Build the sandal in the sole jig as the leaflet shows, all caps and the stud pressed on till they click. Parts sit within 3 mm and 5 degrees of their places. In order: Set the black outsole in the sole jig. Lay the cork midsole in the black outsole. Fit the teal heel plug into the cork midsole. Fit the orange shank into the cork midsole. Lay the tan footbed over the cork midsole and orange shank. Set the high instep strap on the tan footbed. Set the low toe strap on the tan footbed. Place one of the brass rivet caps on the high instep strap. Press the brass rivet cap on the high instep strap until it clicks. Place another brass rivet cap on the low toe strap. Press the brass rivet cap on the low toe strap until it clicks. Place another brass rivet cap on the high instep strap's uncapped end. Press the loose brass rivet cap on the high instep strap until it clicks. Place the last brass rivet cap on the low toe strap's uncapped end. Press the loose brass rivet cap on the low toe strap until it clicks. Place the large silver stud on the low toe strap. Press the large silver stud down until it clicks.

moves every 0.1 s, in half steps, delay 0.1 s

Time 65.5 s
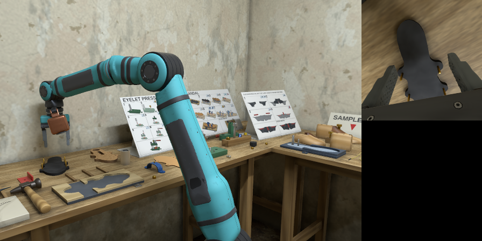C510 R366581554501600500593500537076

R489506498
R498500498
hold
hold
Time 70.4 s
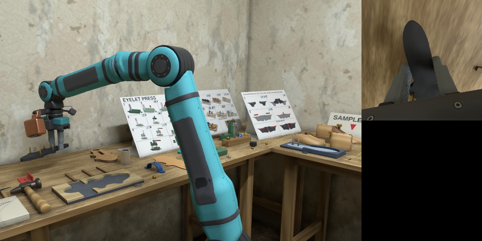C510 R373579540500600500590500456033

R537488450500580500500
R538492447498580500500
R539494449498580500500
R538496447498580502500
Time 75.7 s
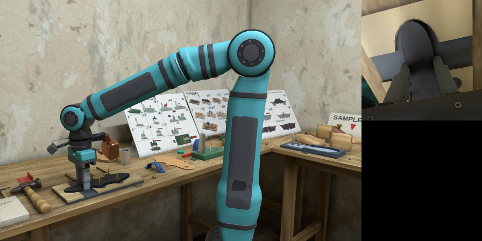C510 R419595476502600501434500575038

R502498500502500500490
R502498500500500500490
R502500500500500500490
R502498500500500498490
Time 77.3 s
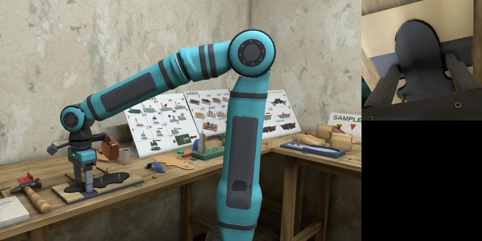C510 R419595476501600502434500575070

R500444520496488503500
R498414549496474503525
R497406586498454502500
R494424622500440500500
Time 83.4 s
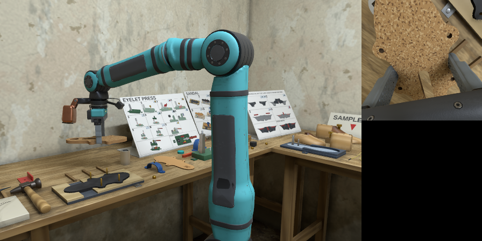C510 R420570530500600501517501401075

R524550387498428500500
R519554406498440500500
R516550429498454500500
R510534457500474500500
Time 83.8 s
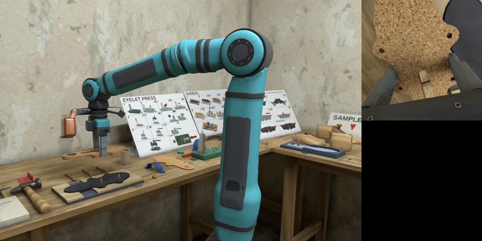C510 R425577511500600500557501418075

R504518479500488500500
hold
hold
R502498500
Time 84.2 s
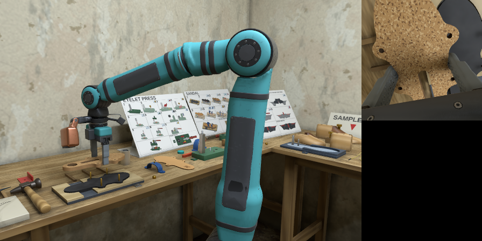C510 R425582505500600500566500425075

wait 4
R502498502
hold
hold
hold
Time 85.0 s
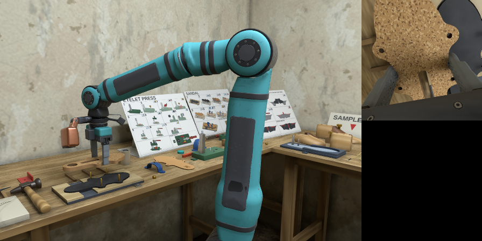C510 R426582505500600500566500425075

R511498473
R520498447
R530498426
R531498424
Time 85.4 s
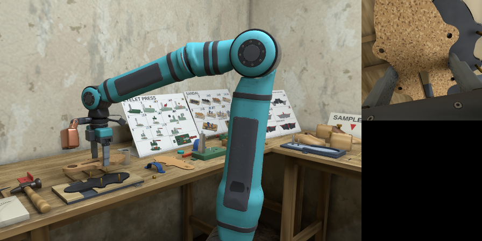C510 R427582500500600500566500425075

R527504433
R521510445
R513514465
R507516482
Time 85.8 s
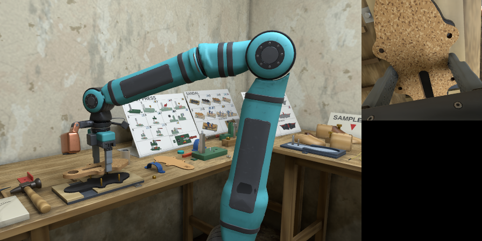C510 R432584489500600501566501425075

R503514495
R502512500
R502512500
R502512500
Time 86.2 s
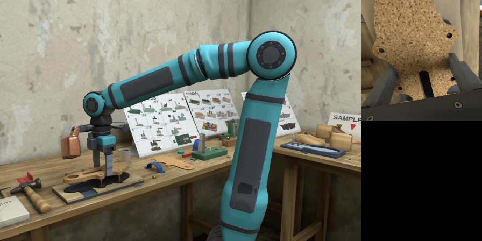C510 R432586488500600500566500425075

R502510500
hold
hold
hold
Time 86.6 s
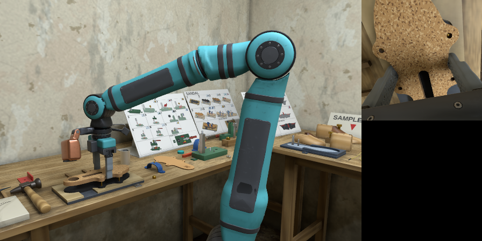C510 R432588488500600500566500425075

R502510500
R502522500
R502526500
R502520500500500500515
hold
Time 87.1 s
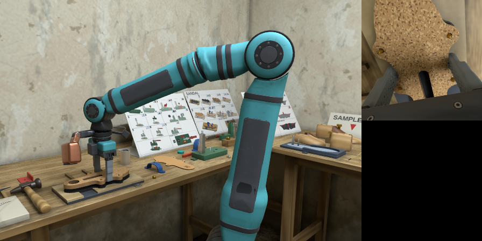C510 R432591488500600500566500425075

hold
hold
R502492500
R508462511500496500500
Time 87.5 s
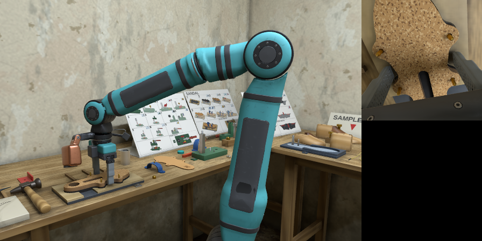C510 R432593488500600500566500425090

R520430527500492500461
R541414559500486500500
R563420589500482500500
R579450616500478500500
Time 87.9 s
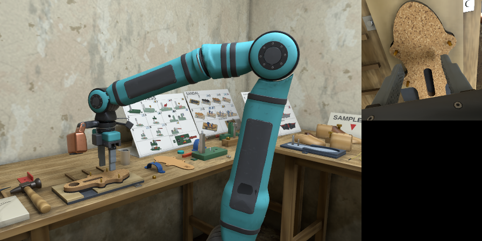C510 R436582494500600500570500429050

R588476629500476500500
R593494632502476498500
R593498634502476498500
R595498634502476498500
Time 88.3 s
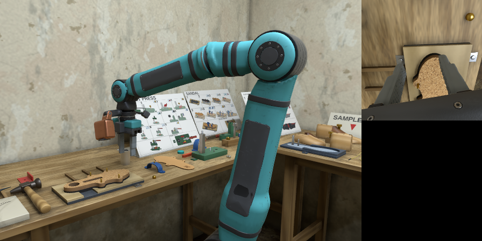C510 R451578516499600499579500439051

R593498636502476500500
R593500634502476500500
R593500634504476499500
R593500634504476497500
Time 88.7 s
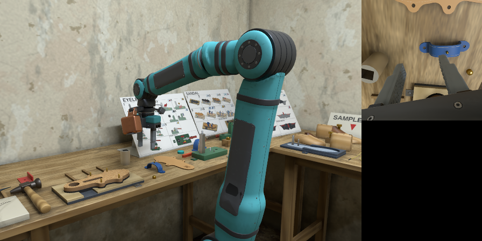C510 R466577539499600499588500452051

R595500636504476497500
R595500636502476498500
R593500636502476498500
R593500634502476498500
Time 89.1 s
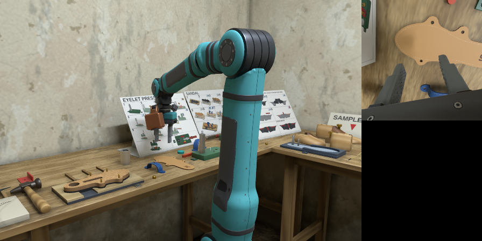C510 R482577563499600499594501465051

R590502630502476498500
R580516612502476498500
R563528589502476498500
R540528555502482498500
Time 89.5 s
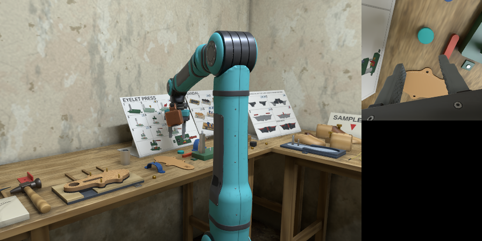C510 R497579585499600499598500479051

R520516529
R507504507502496500500
hold
hold
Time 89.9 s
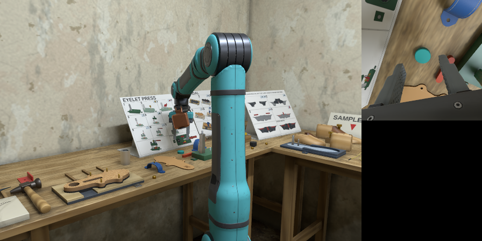C510 R500582590500600499599500486051

hold
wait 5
R497522486
R496546478
R495564476
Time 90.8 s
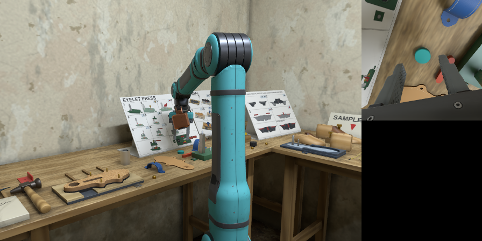C510 R500583590500600500599500486051

R499560486
R501550496
R502536498
R502518498
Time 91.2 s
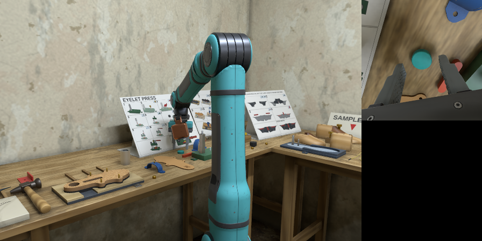C510 R500594587500600500599500486051

hold
hold
R500498498500500500460
R500498498500500500460
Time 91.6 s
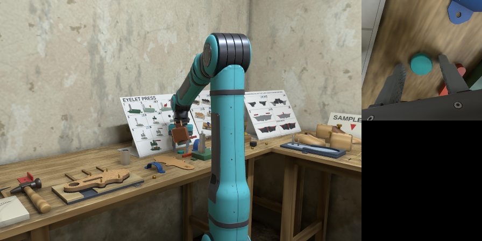C510 R500596587500600500599500486051

R500498498500500500460
R502498498500500500470
R502496498
R502486498
